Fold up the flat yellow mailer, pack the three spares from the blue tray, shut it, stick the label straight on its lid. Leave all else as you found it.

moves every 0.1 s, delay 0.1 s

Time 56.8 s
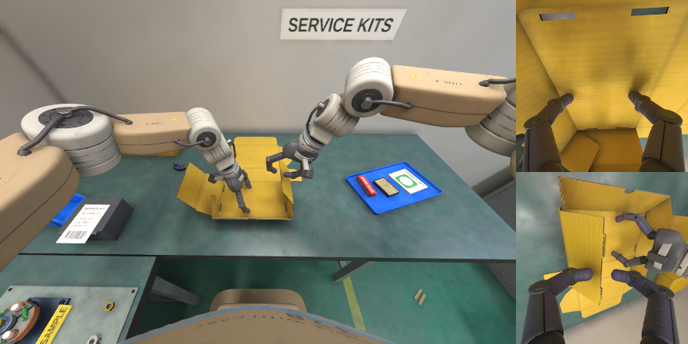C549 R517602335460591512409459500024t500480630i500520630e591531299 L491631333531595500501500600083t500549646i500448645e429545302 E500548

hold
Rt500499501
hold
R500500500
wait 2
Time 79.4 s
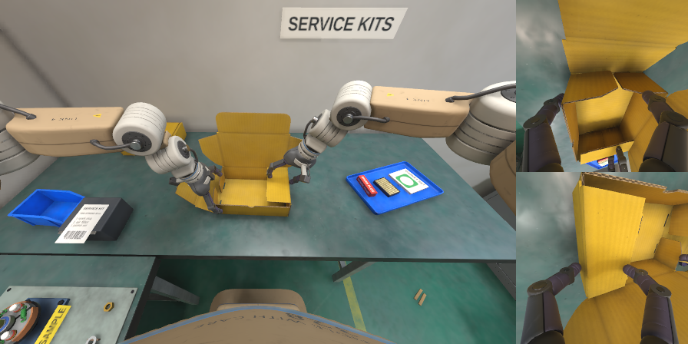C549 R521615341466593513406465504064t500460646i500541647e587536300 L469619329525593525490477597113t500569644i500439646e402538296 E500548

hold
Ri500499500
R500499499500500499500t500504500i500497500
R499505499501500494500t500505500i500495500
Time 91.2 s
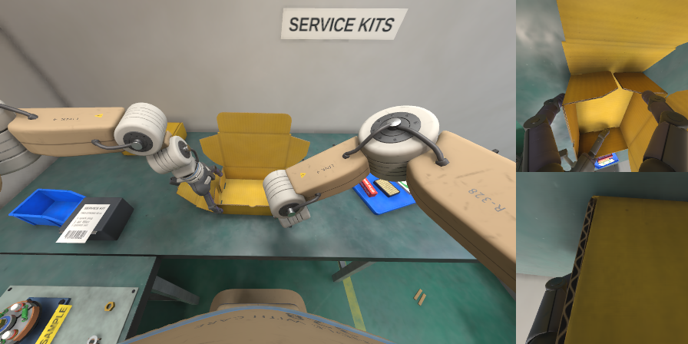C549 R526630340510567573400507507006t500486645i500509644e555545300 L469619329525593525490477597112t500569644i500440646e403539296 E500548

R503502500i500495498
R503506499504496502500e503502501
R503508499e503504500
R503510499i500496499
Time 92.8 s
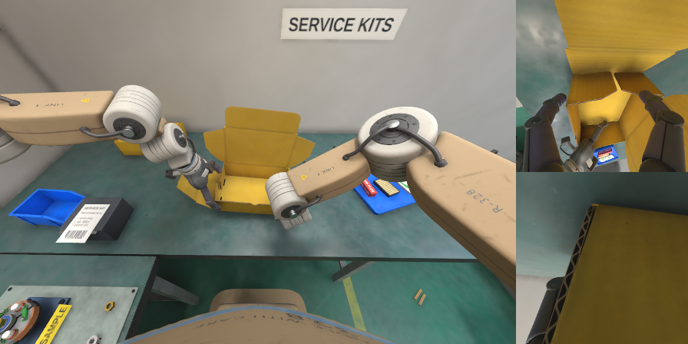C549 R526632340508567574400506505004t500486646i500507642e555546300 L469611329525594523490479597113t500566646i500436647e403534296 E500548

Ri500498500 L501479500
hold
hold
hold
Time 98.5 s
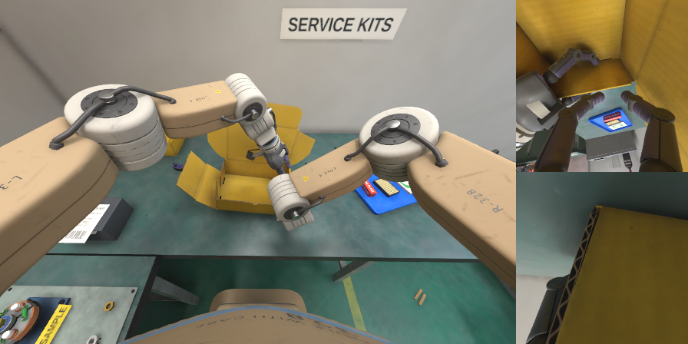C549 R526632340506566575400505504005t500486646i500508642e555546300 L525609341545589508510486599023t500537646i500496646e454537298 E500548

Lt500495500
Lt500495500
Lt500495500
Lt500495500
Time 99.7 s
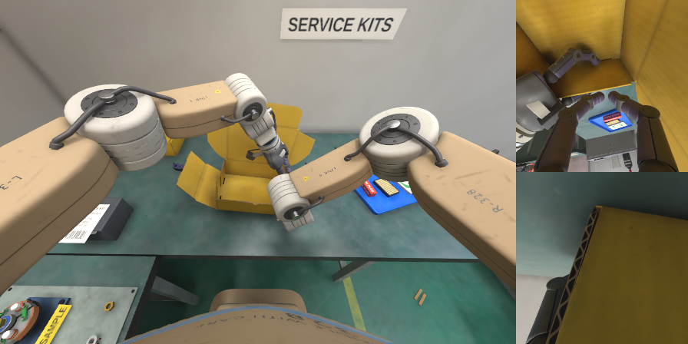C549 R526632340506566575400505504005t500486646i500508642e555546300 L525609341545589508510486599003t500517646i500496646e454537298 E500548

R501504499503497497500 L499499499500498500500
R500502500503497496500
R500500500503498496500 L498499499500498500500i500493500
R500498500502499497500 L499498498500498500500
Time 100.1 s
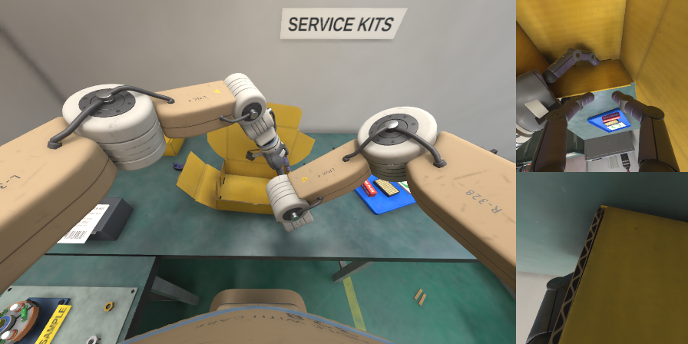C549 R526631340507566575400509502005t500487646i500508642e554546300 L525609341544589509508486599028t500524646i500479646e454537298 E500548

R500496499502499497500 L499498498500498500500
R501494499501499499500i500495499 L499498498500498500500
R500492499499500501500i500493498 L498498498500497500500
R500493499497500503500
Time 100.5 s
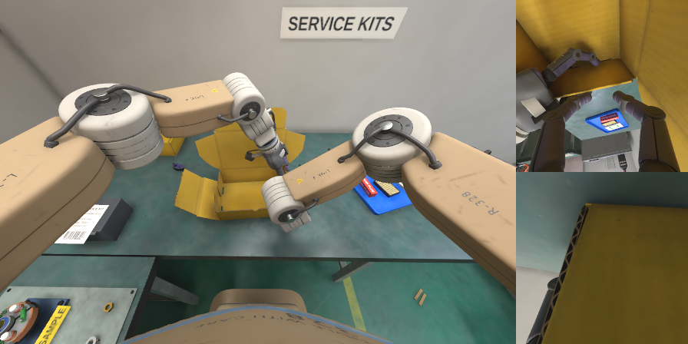C549 R526630340509565575401512501005t500488645i500509643e553545299 L524609340544589510505487599031t500525646i500477646e452537298 E500548

R500495499496500503500 L498499499500498500500
R500497499497500503500t500508497
L499499498501499500500
hold
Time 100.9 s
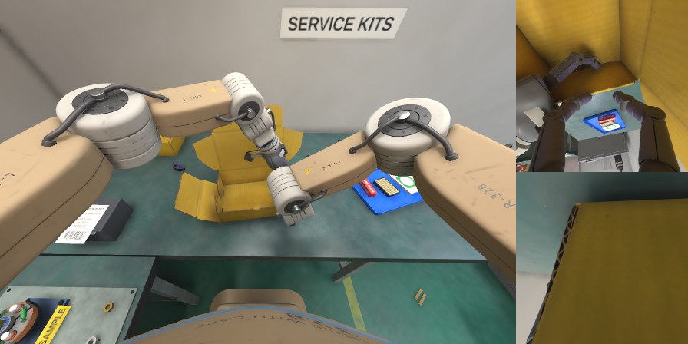C549 R526629340507569572400509501005t500488646i500509644e556542300 L524609340544589511502487599031t500525646i500477646e451537298 E500548

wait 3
R500498498
hold
R500498498
R500498498 L499499498
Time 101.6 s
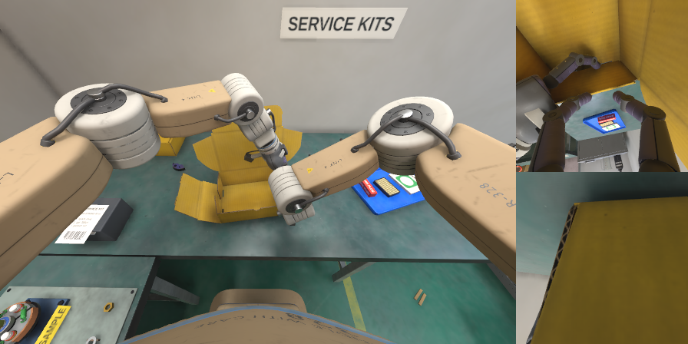C549 R526629340507569572400509501005t500488646i500509644e557542300 L524609340544589512502486599031t500525646i500476646e451537298 E500548

hold
Li500499500
Lt500494500i500505500
R500500498t500507497i500492497 L499500499500498500500
R500501498 L499500500500496500500t500494500
R500502498 L500500501500496500500t500494500i500505500
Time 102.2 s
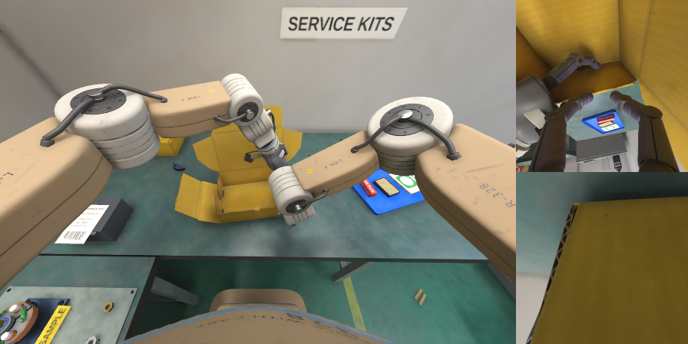C549 R526629340507569572400509501005t500488646i500509644e557542300 L524609340543589513500486599023t500520646i500480647e450537298 E500548

R500502499 L500500501500496500500t500494500i500505500
R500501499 L499500500500496500500t500494500i500505500
R500501499 L499500500500496500500t500494500i500505500
L499500501500496500500t500494500i500505500
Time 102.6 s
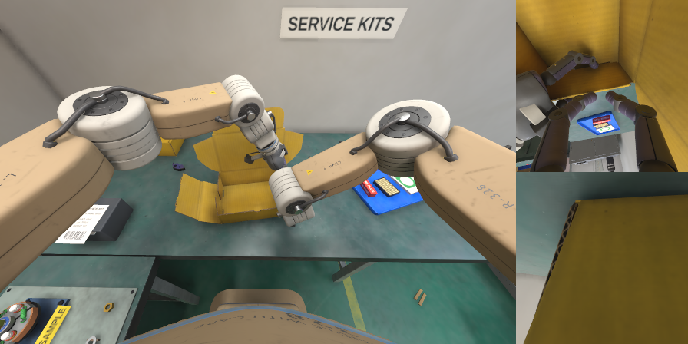C549 R526630340507569572400509501005t500488646i500509644e557544300 L524609342543589515493486599009t500512646i500486647e451538298 E500548

R499499498 L500500501500496500500t500494500i500505500
L499499501500496500500t500495500i500505500
L499499500500497500500i500505500
L499499499501498500500i500505500
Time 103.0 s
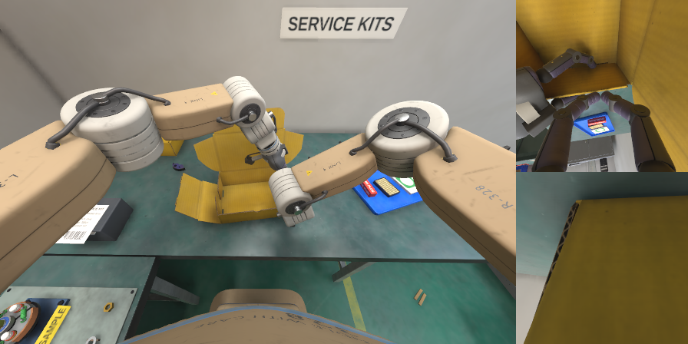C549 R526631340507569572400508501005t500488646i500509644e557544300 L524610343542589517488487598000t500506646i500490647e451538298 E500548

Lt500498499i500502499
L499499499t500490495i500513494
Lt500491496i500512495
Lt500496498i500505498
Lt500497499
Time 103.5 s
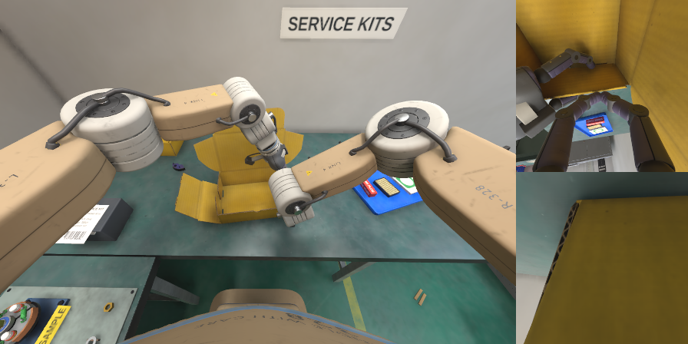C549 R526631340507569572400508501005t500488646i500509644e557544300 L524610343542589518487486598000t500505646i500492647e451538298 E500548

hold
Li500504498
L499499498t500497498
R500499499 L500502498
R500500499 L500504497
L500504497
R500500498t500507498i500491496 L499503498
L499504499t500498499
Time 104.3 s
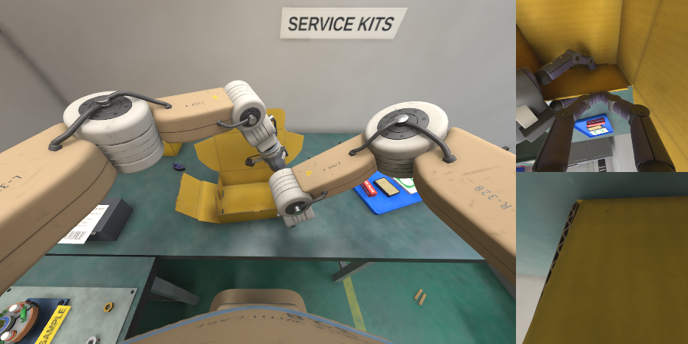C549 R526631340507569572400509501005t500488646i500509644e557544300 L524611342542589518487486598000t500505646i500492646e451539298 E500548

L499505499i500503499
L499506499
Rt500508497i500490496 L499508499t500491496i500511496
L500509499t500482490i500524487
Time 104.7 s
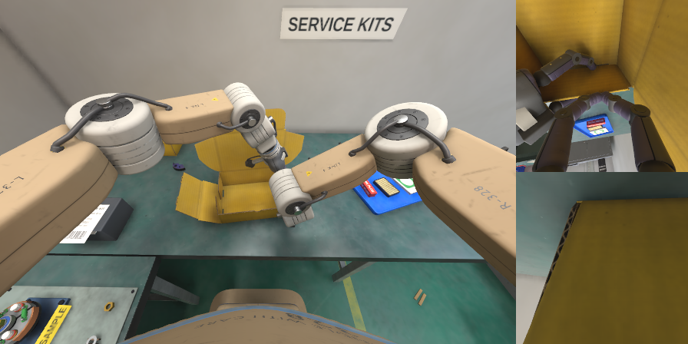C549 R526631340507569572400509501005t500487647i500509644e557544300 L524612343542589518487486598000t500506646i500493645e451540299 E500548

L500510499t500475485i500533479
L500510498
L500509498499500501500
hold
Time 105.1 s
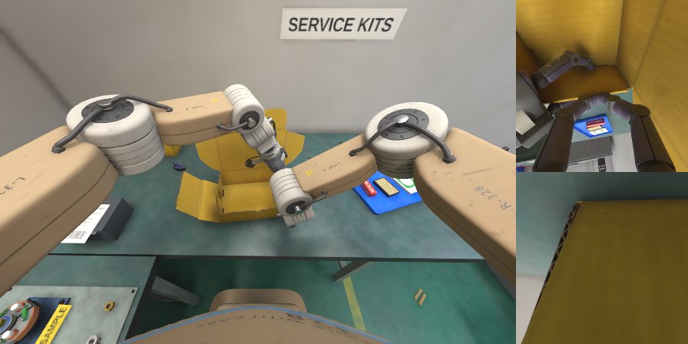C549 R526631340506569572400508501004t500487647i500509644e557544301 L524613343542589519487485598000t500504644i500494644e451540299 E500548

hold
L500510497
L500511497
L500512497
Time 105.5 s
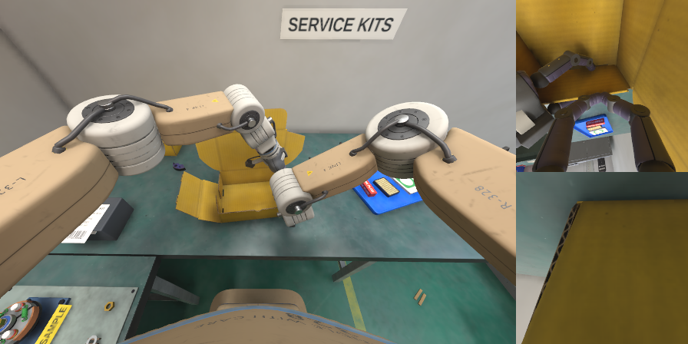C549 R526631340506569572400508501005t500488647i500509644e557544301 L524613344542589519487485598000t500504644i500494644e451540299 E500548

L500513497
hold
hold
Rt500506498i500492497 L500501497t500477487i500532480
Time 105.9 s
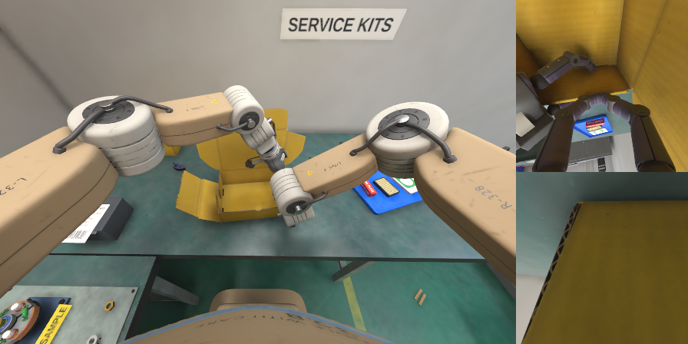C549 R526631340506569572400508501005t500488647i500509644e557544301 L524613344543588519487485598000t500504644i500494644e451541299 E500548

Rt500502499i500497499 L498491497t500490494i500519490
R500498499t500499500i500501500 L495486494499500502500t500516501i500490501
Rt500497500i500503500 L487485491500500502500t500528502i500469502
Rt500495500i500505500 L481487487500500503500t500532501i500466502e481487505
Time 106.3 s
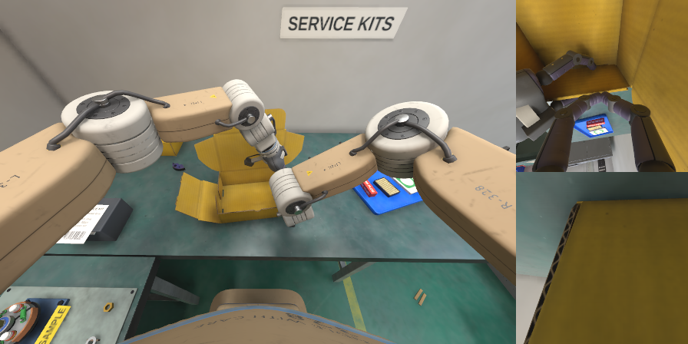C549 R526631340506569572400508501007t500486647i500510644e557544300 L522610342540590518487486598001t500510645i500493644e448537299 E500548

R499497498t500490499i500511501 L478486487499499503500t500524501
R500490498499500500500t500493499i500513502 L477487487498498503500
R501483498498499501500t500496499i500508502 L476488488498496503500
R502476498495498502500i500503502e518476502 L474491489496493502500
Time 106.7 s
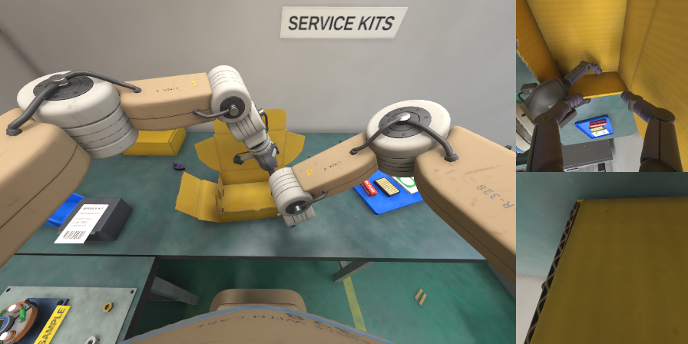C549 R526628339506570571400508501026t500478646i500520645e559541300 L513604337537591518485487598061t500539646i500461646e439532300 E500548

R502473497491496504500t500501500e529469502 L474493491495489500500
R503471497489494506500 L473494492495487499500
R503472497487492506500i500499500 L473496492494487499500
R502473497488490505500 L473494492494487500500
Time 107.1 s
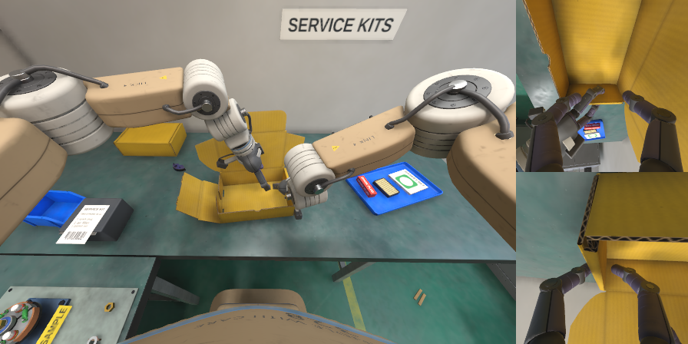C549 R527619339497579562400502493027t500478646i500522647e573529301 L502603334534592518470493595063t500540646i500460646e428532301 E500548

R500478496489489504500 L473495491494487500500e477494498
R499483496491487502500 L473495492494487499500e477491496
R498486495492485500500 L472494492494486499500e476490495
R498490494493484498500 L472495492494487499500e479493495
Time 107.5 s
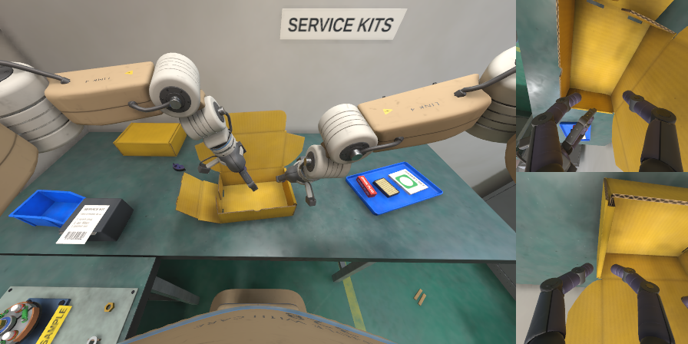C549 R526610337484587548403496476026t500479646i500521647e585523298 L490600330532593516452501588063t500540646i500460646e417529299 E500548

R497490495494484498500 L473494492495487499500e479493494
R497492495495484498500 L472495492494487500500
R497492495495484498500 L473495492494487500500
R497491495494484498500 L477494493495488499500e482494493
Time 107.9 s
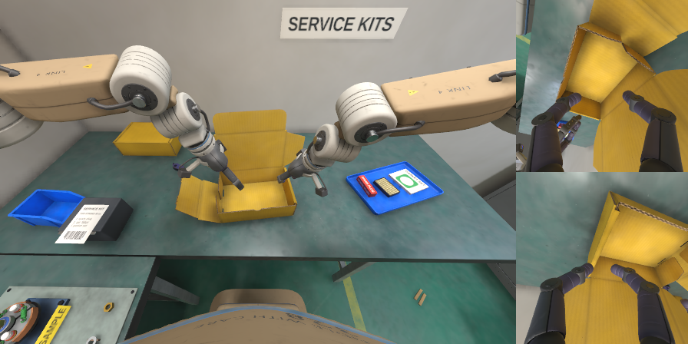C549 R525607335477591536411496455026t500479646i500521647e589521296 L478598328530594515435508576063t500540646i500460646e408527296 E500548

R497491494494484498500 L481496494496490499500e485492493
R498492495495486498500 L489497496
R498494496496488498500
R499496498498493499500
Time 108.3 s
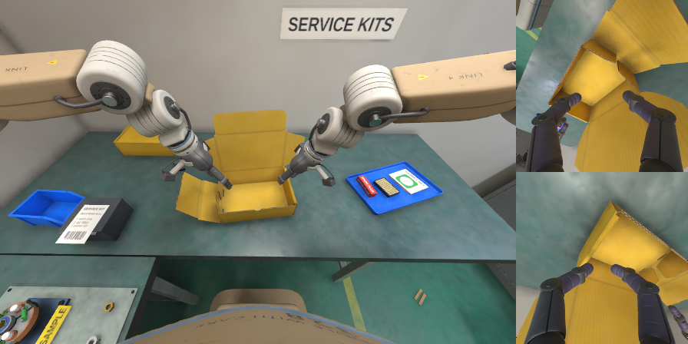C549 R524605333474593524422494438026t500479646i500521647e589519296 L472598326529594514427512568063t500540646i500460646e403525294 E500548

hold
hold
hold
hold
hold
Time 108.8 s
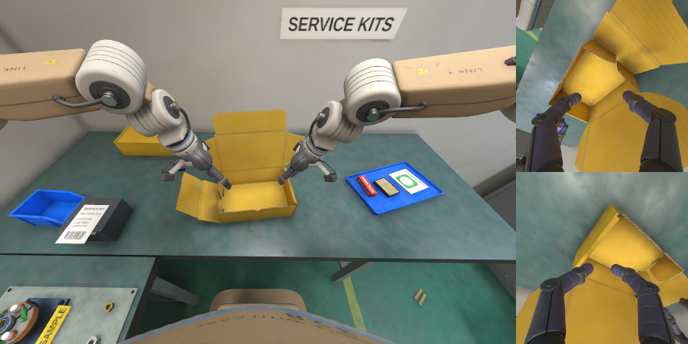C549 R524604333473594521425493434026t500479646i500521647e589519296 L472598326529595514427512568063t500540646i500460646e403525294 E500548

hold
L500498500
hold
L501499499
hold
R499499498500498500500t500504500i500495500
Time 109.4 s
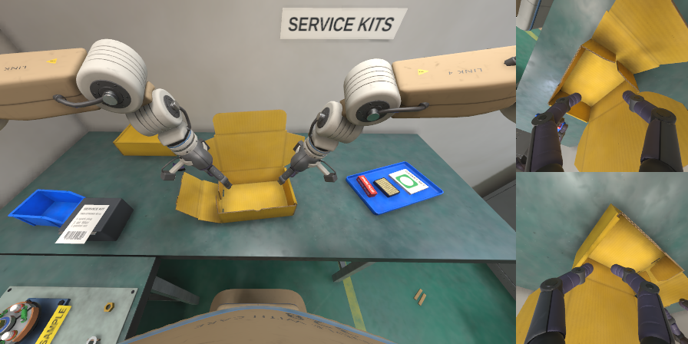C549 R524604333473594521425493434026t500479646i500521647e589519296 L472598326529595514427512568063t500540646i500460646e403525294 E500548

R495501500501489500500
R489503502502477499500t500504500i500495500e491502503 L497498499500498500500
R484504503504468499500t500504500i500494500e485501504 L481498503499492498500
R481505503505463499500t500504500i500495500e480503505 L463498507497485495500
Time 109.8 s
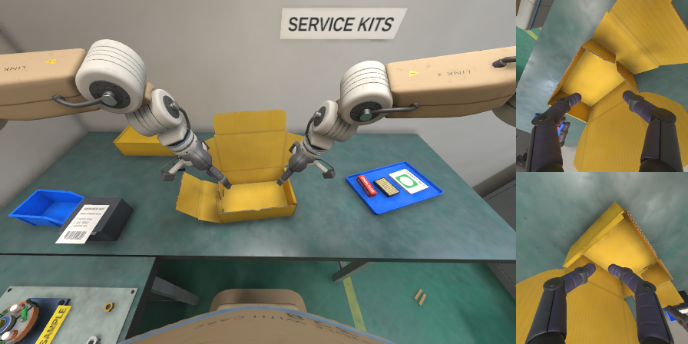C549 R520605333470594516442495418017t500483646i500516647e587519296 L471598326529595515426512566063t500540646i500460646e403525294 E500548

R480506503504461499500t500504500i500495500e476504505 L448500506494479492500
R481507504504462499500t500504500i500494500 L442503501492474489500
R484512503504468500500t500504500i500494500 L442507494490471485500
R488520502503475500500t500504500i500494499 L445511487489470482500
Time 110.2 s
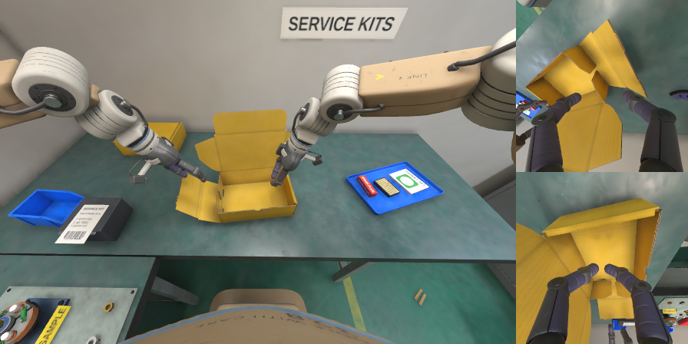C549 R512608335466594503494501400006t500488646i500510647e578520298 L450598328537592517412528537063t500540646i500460646e386529284 E500548

R494530500502485500500t500504500i500495499 L449519484488473481500
R498535499t500504500i500496500 L456526485489477481500
R501535499501499500500t500504500 L470532489493484484500
R502530499t500502499i500496498 L484535493496490487500
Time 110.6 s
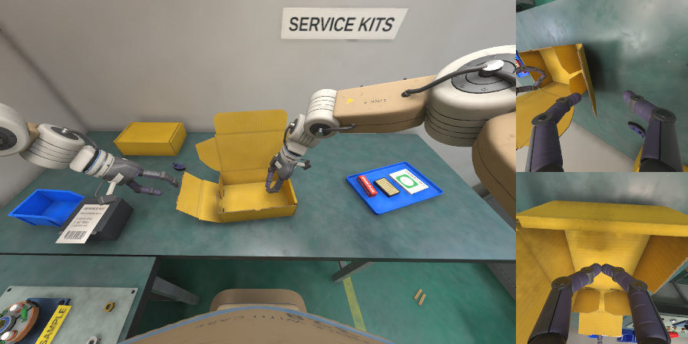C549 R510623335466594499512503401000t500492646i500506647e571530301 L429609322556581520418558495063t500540646i500460646e365542260 E500548

R502521499t500504498i500493497 L497532497498496492500
R501512499t500504498 L508522499500499496500
R501509499 L521501501500500498500e506502513
R501508498 L530480503499501500500e508493516
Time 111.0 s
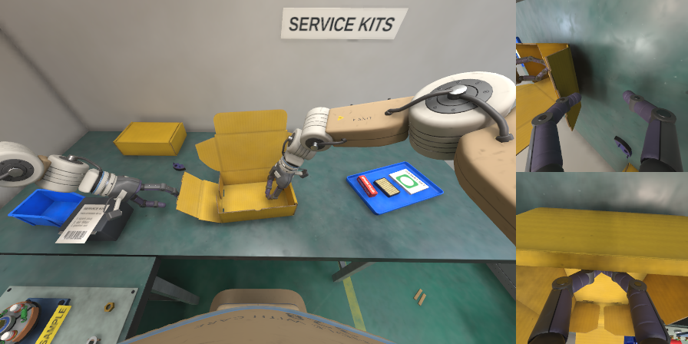C549 R510630335466594499512503401000t500492646i500505647e570535301 L430620322562576520424564491063t500540646i500460646e365547258 E500548

R501507498t500505498i500492497 L532475505
Rt500509497i500488495 L529481507
Rt500510496i500486494 L529483510500500502500
R502506498 L534483511500500504500
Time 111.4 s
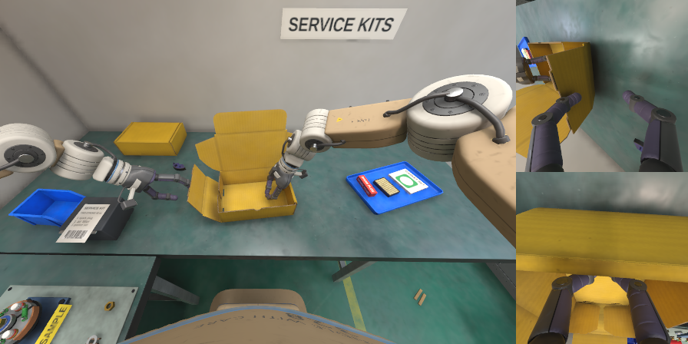C549 R510631336465594500512504401000t500493646i500505646e569536302 L442611325561577519423564491063t500540646i500460646e368545266 E500548

R502506498499500500500 L543486511499500505500i500500501
L549490511499500506500
L543497510499500507500
L534502509500500508500
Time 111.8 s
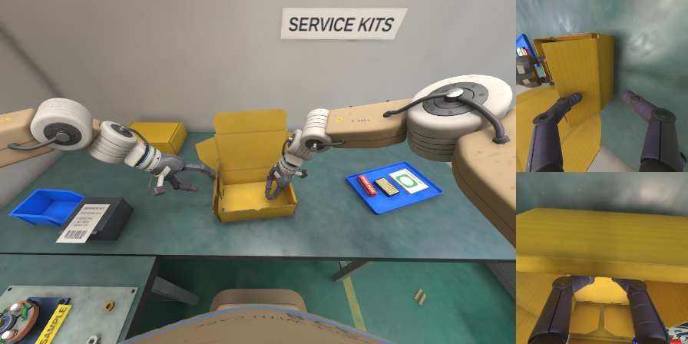C549 R509630336465594499512504401000t500493646i500505646e569536302 L459607330555581518419557491062t500540646i500461647e379542280 E500548

L528508508500500509500e536492528
L526512509499500511500
L520516508499500514500
L515518507499499515500i500497500
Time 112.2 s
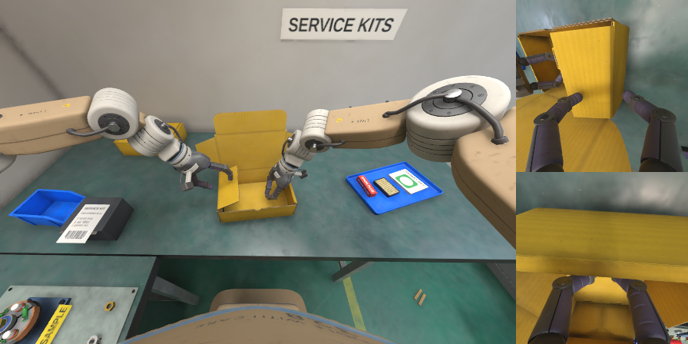C549 R509631336465594499512504401000t500493646i500505646e569536302 L470611334543589516411545490061t500540646i500462647e394540292 E500548

L508512504499499510500
hold
L500500499i500499500
hold
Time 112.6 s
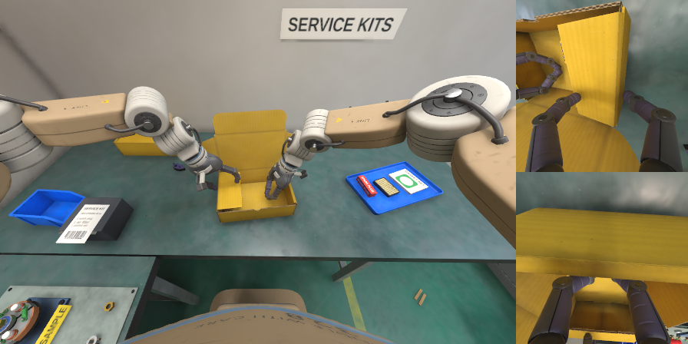C549 R509631336465594499512504401000t500493646i500505646e569536302 L473616336533593516407534489064t500540646i500459647e405539297 E500548

L501501499500500502500t500495500i500504500
L503506499501500508500i500505500
L504512499501500513500t500495500
L503511499501499516500t500494500i500505500
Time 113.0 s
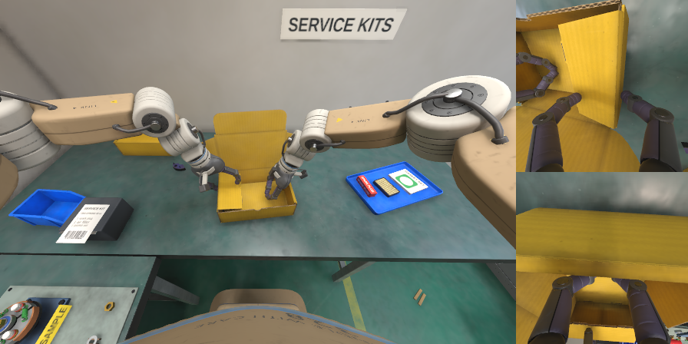C549 R509631336465594499512504401000t500493646i500505646e569536302 L473619336524596516404526489057t500536647i500462647e412538299 E500548

L501508498502499515500t500494499i500507499
L500505498502500513500t500494499i500508499
L499505498502500511500t500493499i500509499
L498506498503499508500t500494499i500509499
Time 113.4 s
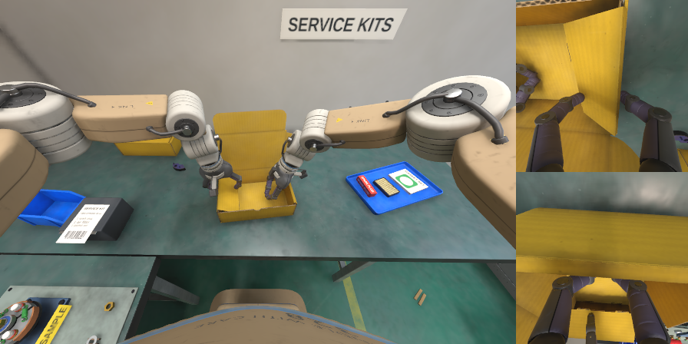C549 R509631336465594499512504401000t500493646i500505646e569536302 L473621336507598518401509489049t500532646i500466646e421537301 E500548

L498506499503500504500t500493499i500509499
L498505498503500502500t500492499i500510499
L497505498503500501500t500492498i500510498
L497505498503500500500t500491498i500511498
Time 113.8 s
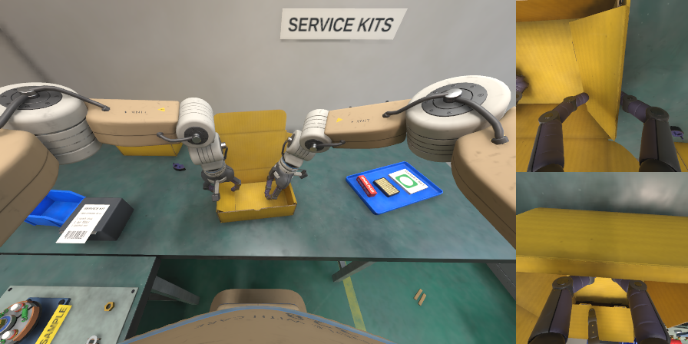C549 R509631336465594499512504401000t500493646i500505646e569536302 L471624335500597523401503489037t500527645i500473646e425537301 E500548

L497504498503500498500t500490498i500511498
L496503498503500497500t500490498i500511497
L496503499504500496500t500490498i500512497
L497503499504499495500t500490498i500513496
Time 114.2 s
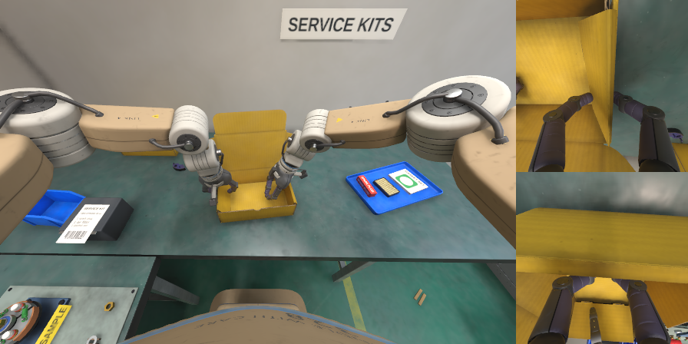C549 R509631336465594499512504401000t500493646i500505646e569536302 L470626335504596528401507489021t500518644i500481644e420539301 E500548

L497502498504499495500t500490498i500513496
L497502498503500496500t500490497i500515495
L497502498503500498500t500490497i500517494
L497501498503500500500t500490497i500519493
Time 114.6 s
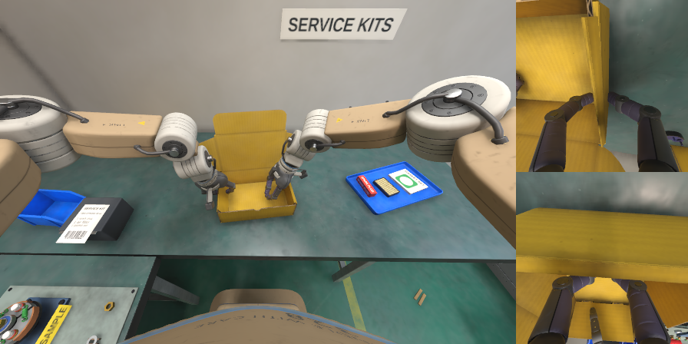C549 R509631336465594499512504401000t500493646i500505646e569536302 L469627335509594532402513489016t500514643i500482645e415541300 E500548

L498501499503499502500i500521492
L499501499502499502500t500491497i500523491
L499500498502500501500t500490497i500525490
Lt500489496i500526489
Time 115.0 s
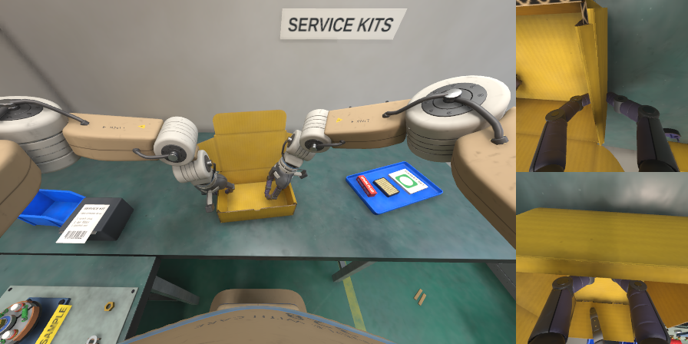C549 R509631336465594499512504401000t500493646i500505646e569536302 L468627335507593536401512488013t500513643i500482645e415541300 E500548

Lt500487495i500527487
Lt500486494i500528486
Li500529485
Lt500486494i500530485
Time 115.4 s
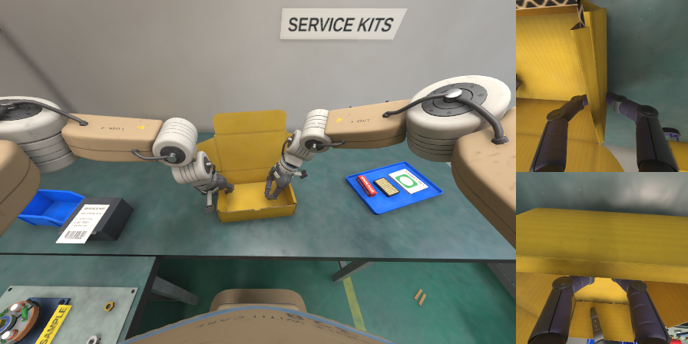C549 R509631336465594499512504401000t500493646i500505646e569536302 L468627335507593537401512489011t500511643i500483645e415541300 E500548

Lt500485493i500531483
hold
Lt500484493i500533482
L500500499t500483492i500534481
